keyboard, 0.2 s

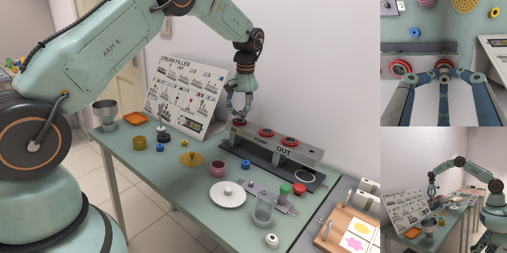R 183 371 791, 1 100 1, -24 -1 97, 23, tips 0 -18 147, 18 10 146, -17 10 146. Base. Camera 519, 0 48 88, 100 0 0

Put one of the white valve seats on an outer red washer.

> f9 x15
